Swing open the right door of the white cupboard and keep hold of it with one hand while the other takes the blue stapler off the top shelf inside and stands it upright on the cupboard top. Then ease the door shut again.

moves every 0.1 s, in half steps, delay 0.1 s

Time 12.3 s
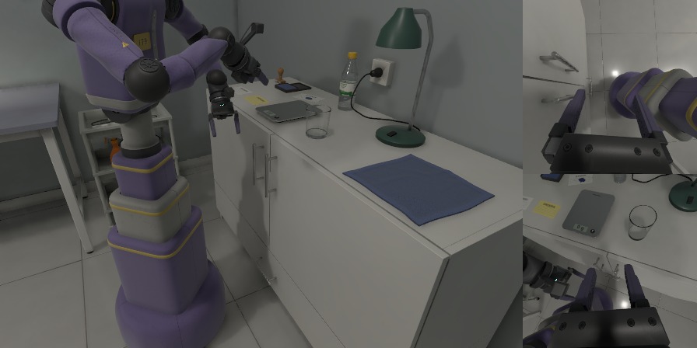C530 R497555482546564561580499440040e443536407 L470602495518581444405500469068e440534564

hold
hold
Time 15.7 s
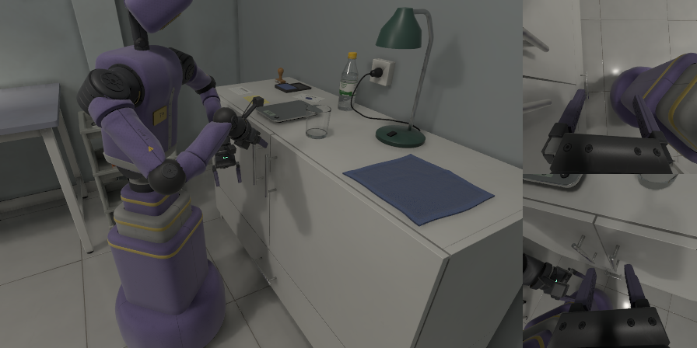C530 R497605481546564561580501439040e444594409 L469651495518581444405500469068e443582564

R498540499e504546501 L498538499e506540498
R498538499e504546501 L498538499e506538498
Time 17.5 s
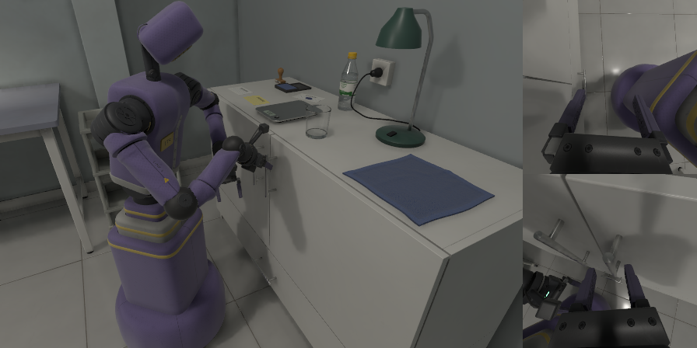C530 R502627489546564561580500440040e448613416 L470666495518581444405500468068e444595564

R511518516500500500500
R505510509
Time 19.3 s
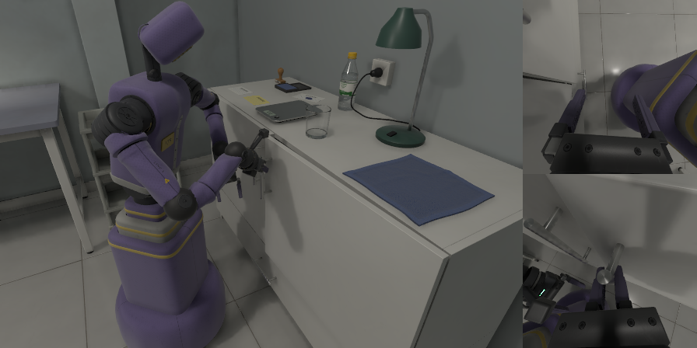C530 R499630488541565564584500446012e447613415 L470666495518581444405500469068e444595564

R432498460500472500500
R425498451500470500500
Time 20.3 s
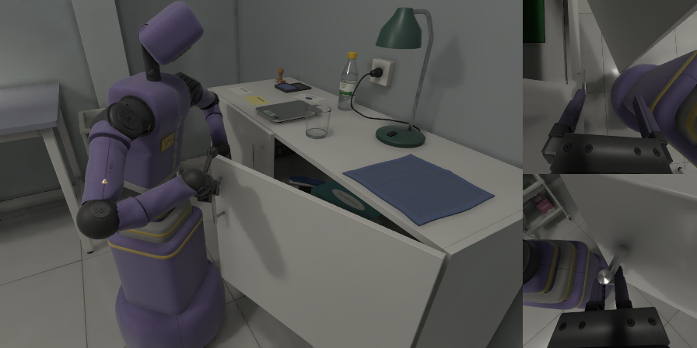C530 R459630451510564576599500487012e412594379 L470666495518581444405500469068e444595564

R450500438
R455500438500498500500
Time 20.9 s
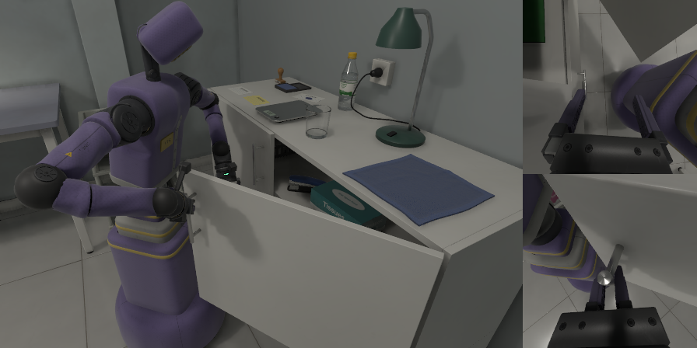C530 R446630430508564576599500489012e397571375 L469666495518581444405500469068e444595564

R467500432498506501500
R467500424498508501500
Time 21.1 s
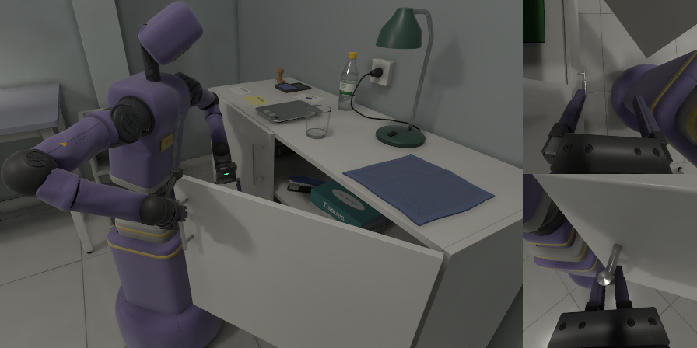C530 R443630422510564576599500487012e394565376 L469666495518581444405500469068e444595564

R469500415498512501500
R471500410498514501500
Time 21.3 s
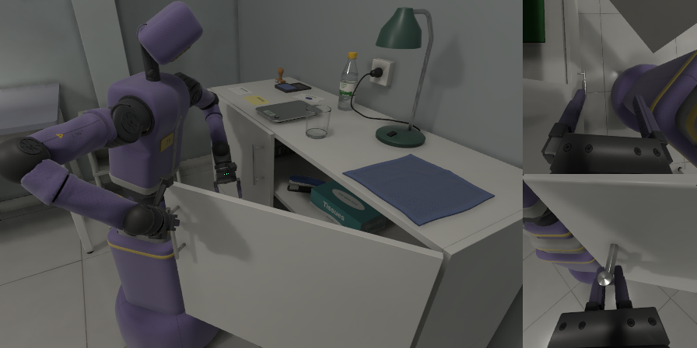C530 R440630415512564576599500484012e393562376 L469666495518581444405500469068e444595564

R474500405498518501500
R480498404498524501500
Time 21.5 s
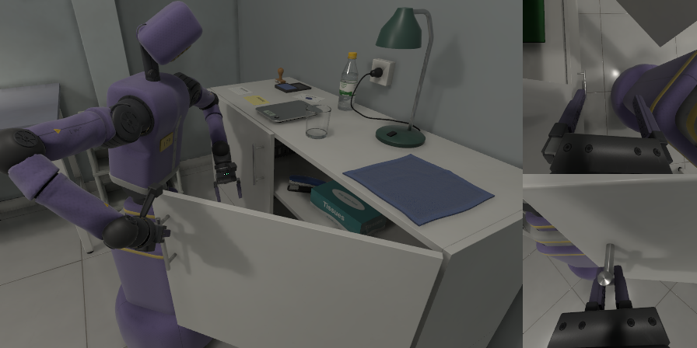C530 R437630405516564575598500479012e392559377 L469666495518581444405500469068e445595564

R484498405498526501500
R489498405498528501500
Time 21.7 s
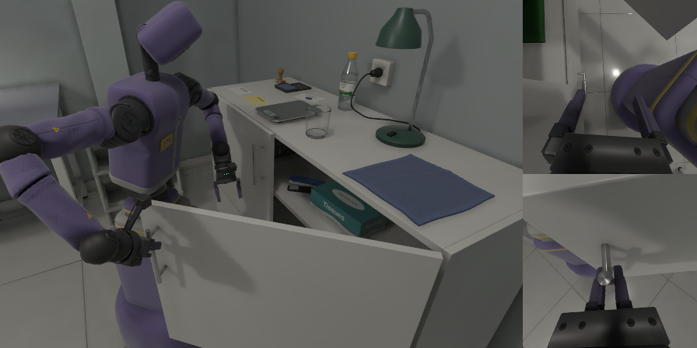C530 R434630391525564572595500468012e390558378 L469666495518581444405500469068e445595564

R494498408498530501500
R497498411498530501500
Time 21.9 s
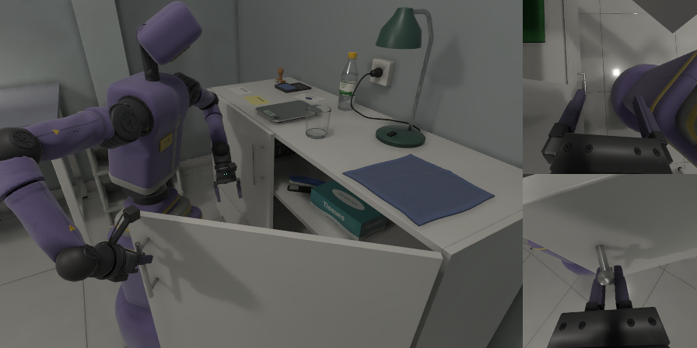C530 R433630383531564570592500460012e390558378 L469666495518581444405500469068e445595564

R502498416498532501500
R505498419498534501500
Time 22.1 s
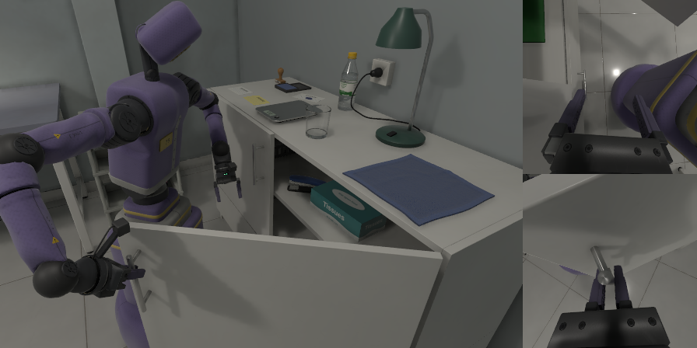C530 R432630373538564566587500450012e391561377 L469666495518581444405500469068e445595564

R507498427498532501500
R508498437498530501500
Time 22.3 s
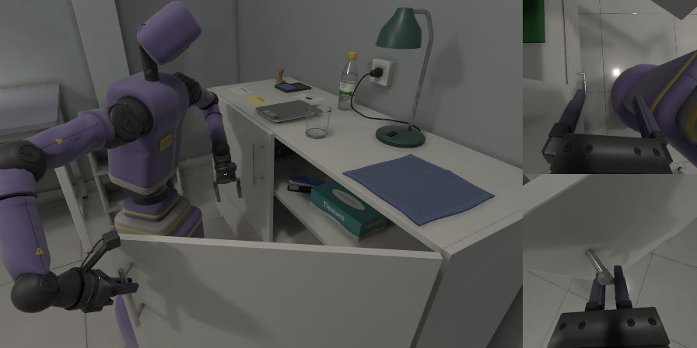C530 R432630364546565561580500440012e392564376 L469666495518581444405500469068e445595564

R510498449498524501500
R509498462500520500500
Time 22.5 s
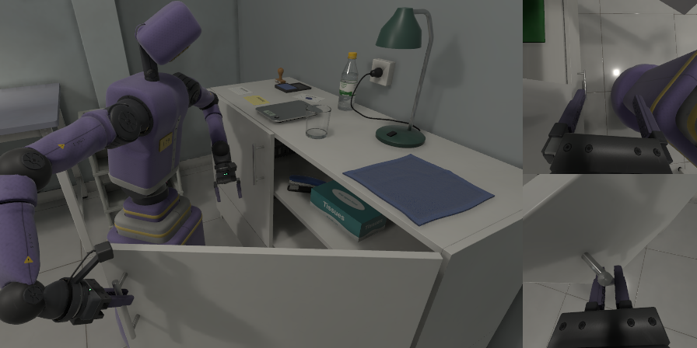C530 R433630357551565556574500432012e393567376 L469666495518581444405500468068e445595564

R508498477500516500500
R507498488500510500500
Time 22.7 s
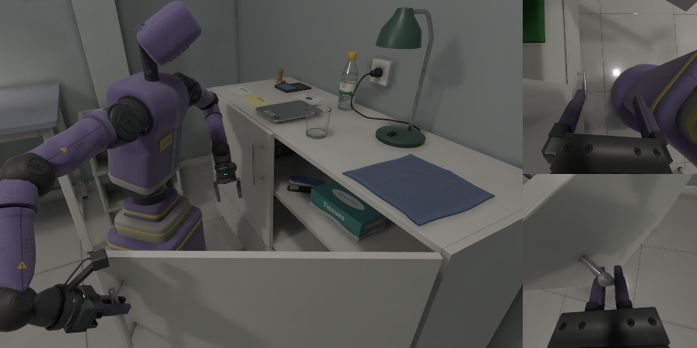C530 R433630353555565553569500428012e395570375 L469666495518581444405500468068e445595564

hold
hold
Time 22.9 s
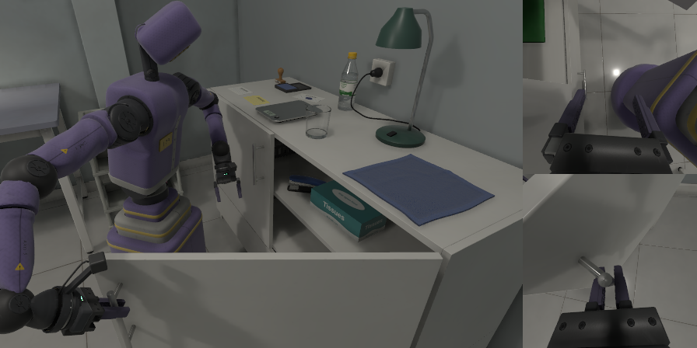C530 R433630352556565551567500426012e395571375 L469666495518581444405500468068e445595564

R505498503
hold
L500500500
L505500496499498496500
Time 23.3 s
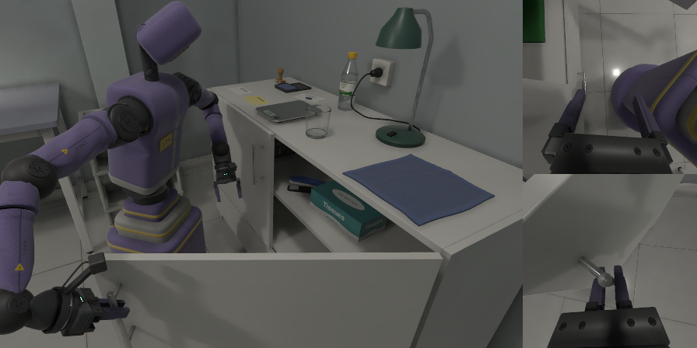C530 R433630352556565551567500426012e395571375 L469666494518581444405500468068e445595564

L514500490497496490500
L529502479496490480500
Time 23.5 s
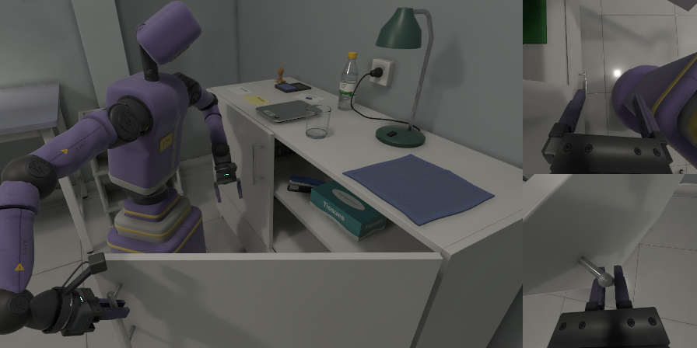C530 R433630352556565551567500426012e395571375 L470666494521580444405502468068e444596564

L546502472494482473500
L561498467489476470500
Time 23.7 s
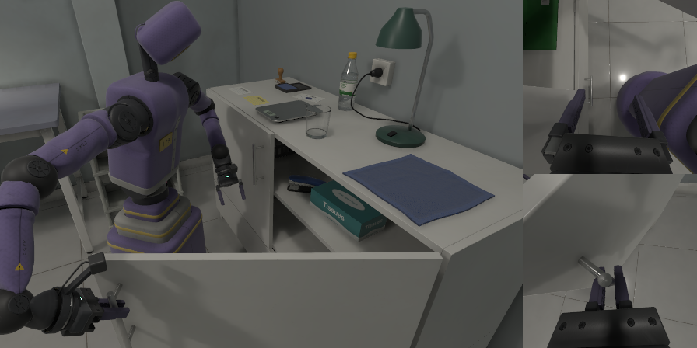C530 R433630352556565551567500426012e395571375 L476666490534576444409511461068e439603560

L573496466486474469500
L583496469487472470500
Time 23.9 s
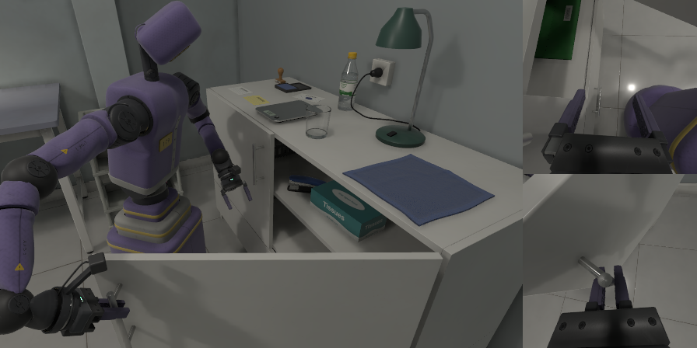C530 R433630352556565551567500426012e395571375 L482666487544570444413518454068e436607558

L588494474488470474500
L589490478487468479500
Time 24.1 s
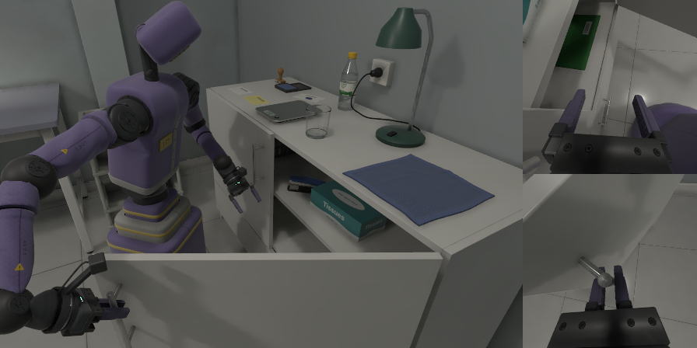C530 R433630352556565551567500426012e395571375 L491666483557562446421524444068e432614551

L589488484485468484500
L591488490486466488500
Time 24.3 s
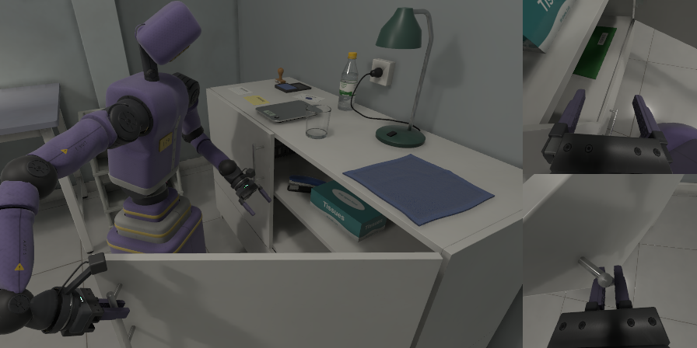C530 R433630352556565551567500426012e395571375 L504665480569553452432526431068e432622539

L593486495487464491500
L590484500488462495500
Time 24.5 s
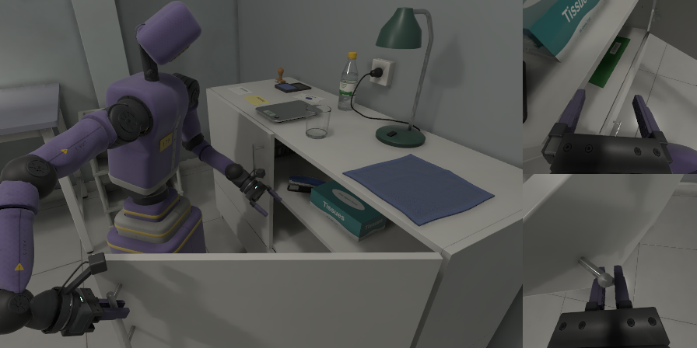C530 R433630352556566551567500426012e395571375 L514663479577549459443524421068e434626531

L587482505489460499500
L581482513491456505500
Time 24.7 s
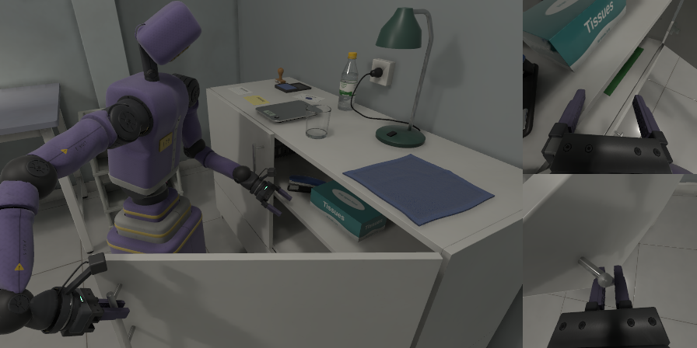C530 R433630352556566551567500426012e395570375 L524662480583547469456521413068e437629522

L573480520492454509500
L558480527493452512500
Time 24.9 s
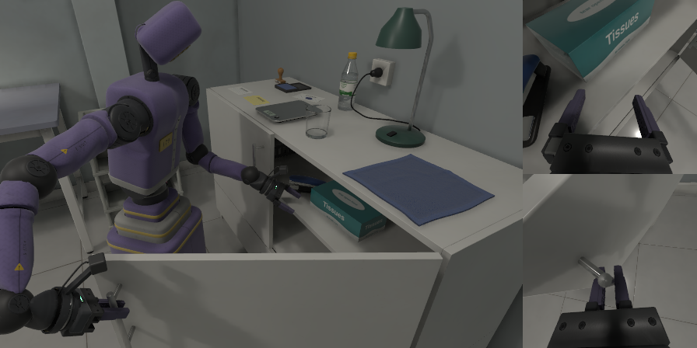C530 R433630352556566551567500426012e395570375 L532660481585549482471517406068e441629512

L541482532496452516500
L523482535501452518500
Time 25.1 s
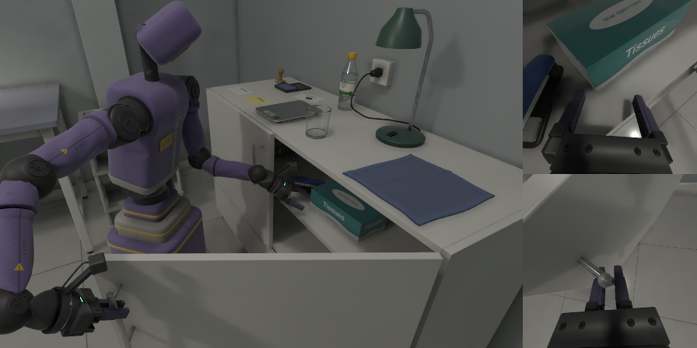C530 R433630352556566551567500426012e395570375 L536658484585553493483515403068e443629508

L509482537504454522500
L494484537506458521500e525488463
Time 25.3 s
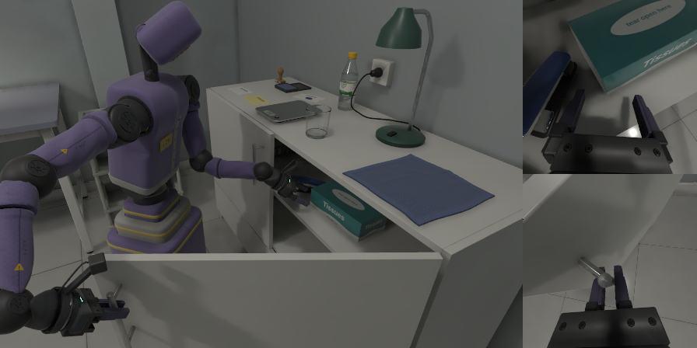C530 R433630352556566551567500426012e395570375 L538656488579561512503515401068e447627498

L484484536506462519500e521492485
L481486533507468517500e516492489
